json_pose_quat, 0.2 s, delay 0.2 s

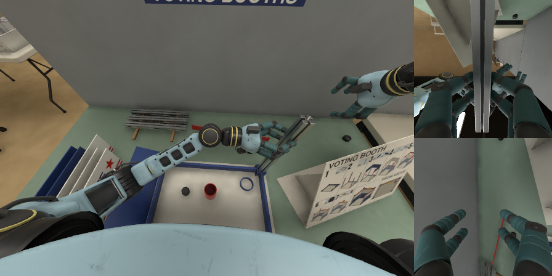R 488 -397 310, 52 -7 -85, -85 0 -52, 56, tips 19 -37 131, 19 36 131, -19 36 131, -19 -36 131. L 354 -211 271, -2 -100 -2, 100 -2 1, 19, tips 19 17 130, 19 -19 130, -19 -19 131, -19 17 130. Base. Camera 124 3 610, 55 4 -83, 7 -100 0
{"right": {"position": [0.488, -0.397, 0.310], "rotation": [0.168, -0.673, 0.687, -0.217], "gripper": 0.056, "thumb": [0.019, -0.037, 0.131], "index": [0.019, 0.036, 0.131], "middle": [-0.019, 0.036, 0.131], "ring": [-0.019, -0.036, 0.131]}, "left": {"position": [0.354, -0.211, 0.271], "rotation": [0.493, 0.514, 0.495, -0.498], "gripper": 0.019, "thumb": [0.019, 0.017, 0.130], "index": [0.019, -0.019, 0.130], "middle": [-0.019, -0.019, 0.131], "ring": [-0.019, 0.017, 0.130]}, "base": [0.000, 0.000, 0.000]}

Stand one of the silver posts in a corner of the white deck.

{"right": {"position": [0.487, -0.398, 0.310], "gripper": 0.057, "index": [0.019, 0.037, 0.131], "middle": [-0.019, 0.037, 0.131], "ring": [-0.019, -0.037, 0.131]}, "left": {"position": [0.356, -0.208, 0.255], "rotation": [0.493, 0.511, 0.496, -0.500], "gripper": 0.004, "thumb": [0.019, -0.009, 0.118], "index": [0.019, 0.021, 0.106], "middle": [-0.019, 0.021, 0.105], "ring": [-0.019, -0.022, 0.105]}}
